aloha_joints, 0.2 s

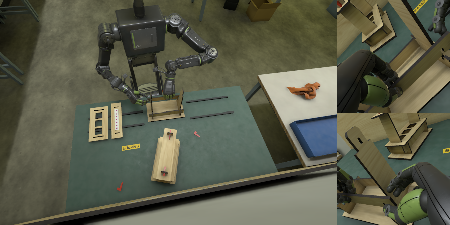R joints -6 22 -8 129 47 -53 49, 405 -76 118, 10 87 -48, 99 -12 0, 21, tips 15 29 124, 24 65 125, 6 65 126, -10 40 66, -22 39 60. L joints 67 40 -82 127 36 -77 66, 425 62 112, 4 -3 -100, -93 36 -5, 0, tips 16 -38 124, 21 -55 125, 5 -52 125, -13 -49 121, -27 -50 109. Torso joints 441. Base. Camera 987 -120 1050, -42 16 -89, 28 96 4
[1.176, 0.701, -1.428, 2.213, 0.633, -1.341, 1.160, 0.00, 0.016, -0.038, 0.124, 0.021, -0.055, 0.125, 0.005, -0.052, 0.125, -0.013, -0.049, 0.121, -0.027, -0.050, 0.109, -0.112, 0.391, -0.144, 2.247, 0.827, -0.917, 0.854, 0.22, 0.015, 0.029, 0.124, 0.024, 0.065, 0.125, 0.006, 0.065, 0.126, -0.010, 0.040, 0.066, -0.022, 0.039, 0.060, 0.441, 0.000, 0.000, 0.000]

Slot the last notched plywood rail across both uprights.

[1.176, 0.700, -1.428, 2.213, 0.633, -1.342, 1.161, 0.00, 0.014, -0.062, 0.114, 0.020, -0.042, 0.120, 0.005, -0.042, 0.119, -0.012, -0.047, 0.120, -0.028, -0.050, 0.109, -0.107, 0.372, -0.164, 2.235, 0.803, -0.912, 0.853, 0.11, 0.015, 0.034, 0.124, 0.024, 0.061, 0.125, 0.006, 0.059, 0.126, -0.010, 0.040, 0.066, -0.021, 0.039, 0.060, 0.441, 0.000, 0.000, 0.000]
